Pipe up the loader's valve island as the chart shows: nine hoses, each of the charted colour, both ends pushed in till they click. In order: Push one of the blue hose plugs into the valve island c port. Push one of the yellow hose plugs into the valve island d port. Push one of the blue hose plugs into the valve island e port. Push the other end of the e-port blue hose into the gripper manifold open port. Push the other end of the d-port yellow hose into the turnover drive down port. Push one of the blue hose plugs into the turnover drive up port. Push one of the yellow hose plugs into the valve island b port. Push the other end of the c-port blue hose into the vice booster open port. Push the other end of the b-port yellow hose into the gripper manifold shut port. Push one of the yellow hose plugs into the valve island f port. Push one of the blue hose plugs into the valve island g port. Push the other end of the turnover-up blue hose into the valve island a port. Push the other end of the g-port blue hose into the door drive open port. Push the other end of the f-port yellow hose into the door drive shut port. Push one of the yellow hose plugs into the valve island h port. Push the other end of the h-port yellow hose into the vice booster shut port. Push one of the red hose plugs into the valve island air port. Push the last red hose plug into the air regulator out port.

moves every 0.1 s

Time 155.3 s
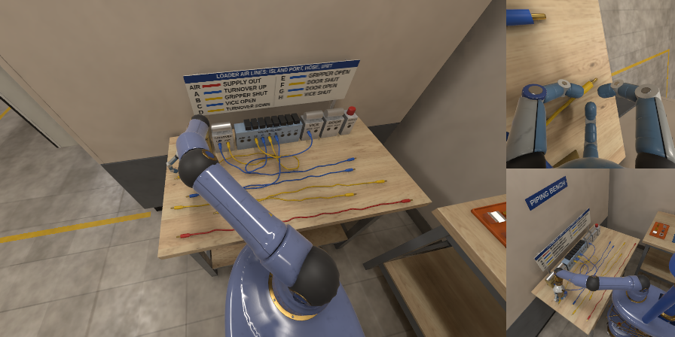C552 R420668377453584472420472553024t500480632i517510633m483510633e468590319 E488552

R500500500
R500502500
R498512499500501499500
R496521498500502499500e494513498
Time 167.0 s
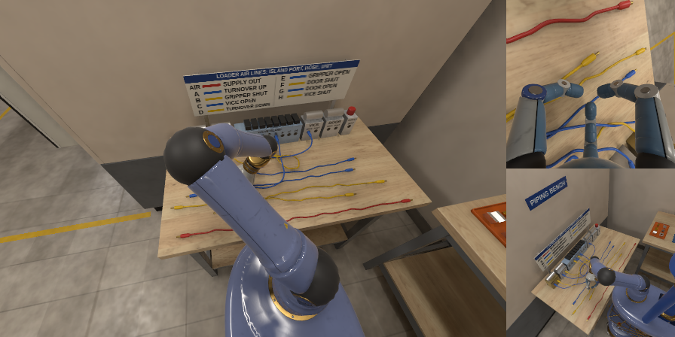C552 R478661345449584481431473567024t500480633i517509632m483510633e477559302 E488552

R483510482503501490500
R467521466506501481500
R469529468507501482500e470511443
R481533479505501488500e474519465
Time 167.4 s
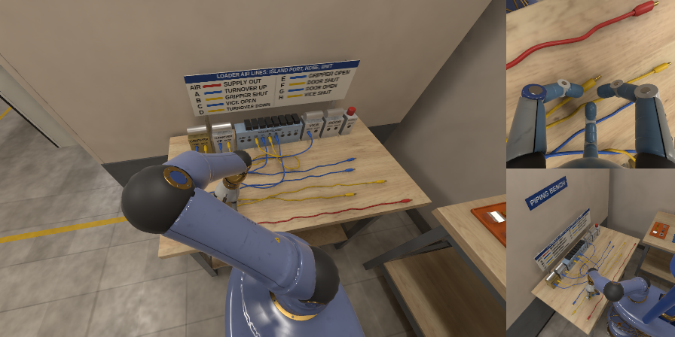C552 R468671335468594489427483566024t500480633i517509632m483510633e468560284 E488552

R494522485502501494500
R503507483
R506500483
R506499485500499501500
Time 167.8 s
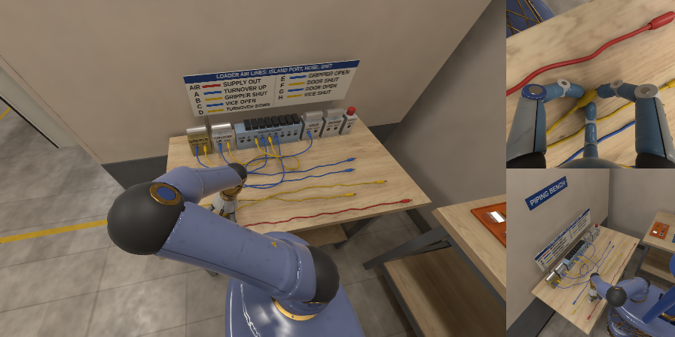C552 R468675327471595490427485566024t500480633i517509632m483510633e465562277 E488552

R504499491498496504500
R503499499496494508500
R503500503495492510500
R503500503495492511500
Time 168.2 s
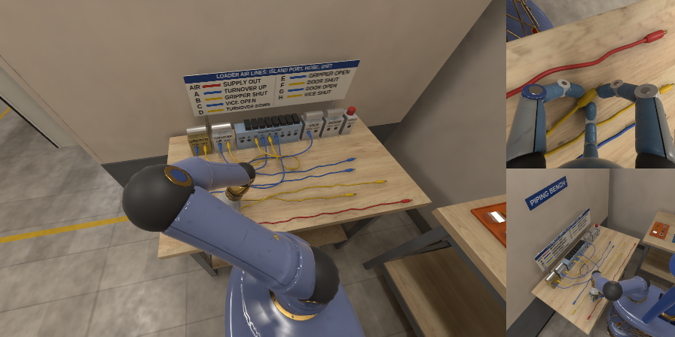C552 R470675326463591483423480561024t500480633i517509632m483510633e467561284 E488552

R503500502495492511500
R503500503495492510500
R502500503497495506500e501508518
R500500503
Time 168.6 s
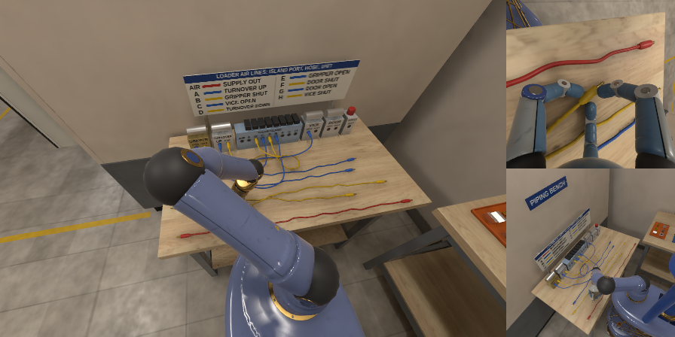C552 R470675327454584473420473554024t500480633i517509632m483510633e469564295 E488552

hold
hold
hold
R500502500500502500500
R500505500500504500500t500504500i498499500m502498500
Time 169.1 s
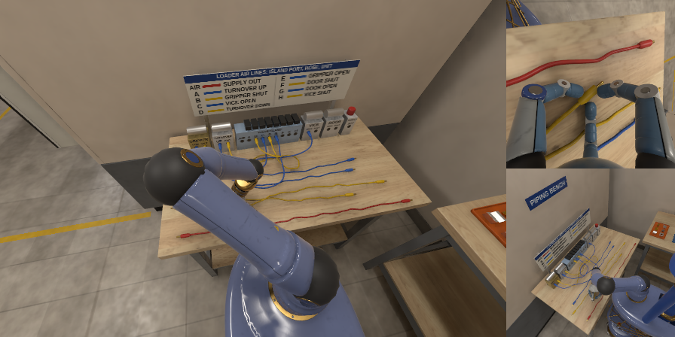C552 R470675327453584473420473555024t500480633i517509632m483510633e469565296 E488552

R500504500t500506500i496498500m504497500
hold
Rt500504500i500500501m503496500
Rt500499500i501500500m504497500
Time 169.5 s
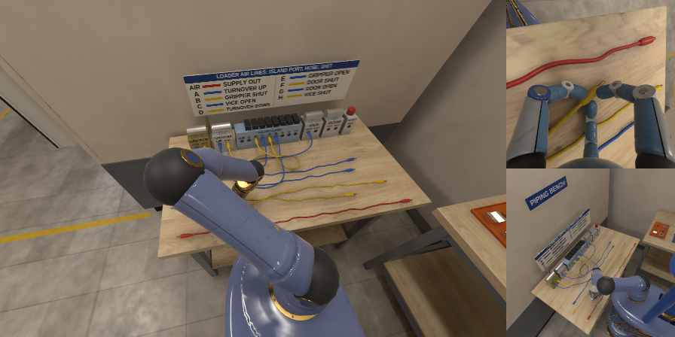C552 R470676328453584475422473557016t500485633i515509632m487509633e468565296 E488552

Rt500500499i500499500m500499500
R499501499499500501500t500503498i495496497m503497497
R499496499498500504500
R500490500496500507500
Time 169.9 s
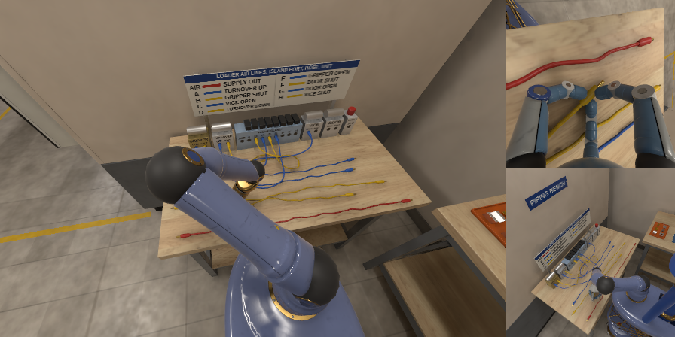C552 R470675328452584474423473557014t500485632i513508631m488508632e469564297 E488552

R501482501495500510500t500503498m504496497
R501480501494500511500t500504498i498499500m505495497
R501486501496500507500t500505498m506495496
Rt500505497i497499499m506494495
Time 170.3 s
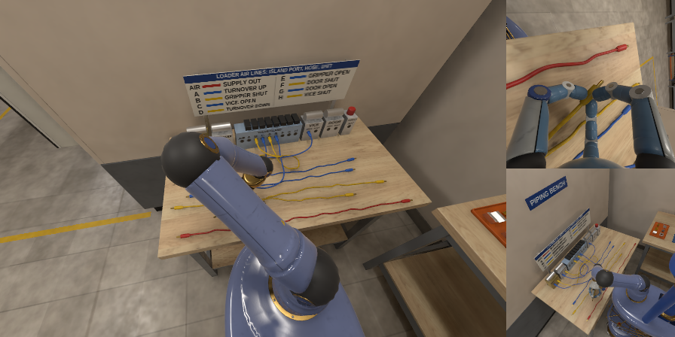C552 R470668328440574469427467560011t500486632i510506630m488508632e474562303 E488552

Rt500506496i497498498m507494494
Ri497498498m508493494
Rt500507496i497498498m508492493
Rt500507495m509492492
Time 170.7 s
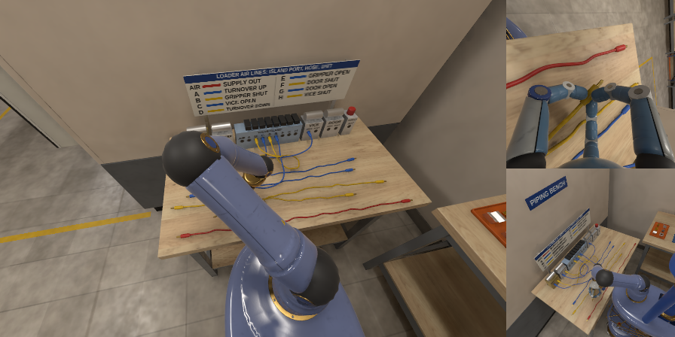C552 R470668328440574468427467560010t500486632i509505629m489508633e475562303 E488552

R499500499
R499501499t500508494i497498499m510490491
hold
Rt500509494i496498499m511489489
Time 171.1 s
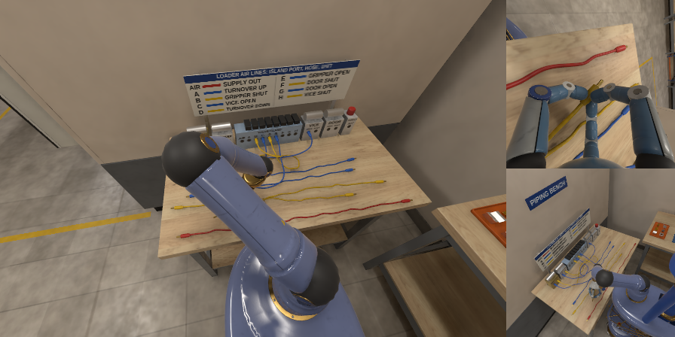C552 R470668327440574468427467560009t500486632i508504628m489508633e474562303 E488552

hold
Rt500510492m513488487
hold
R500503500501500497500t500511492i496498499m514487486e494503495
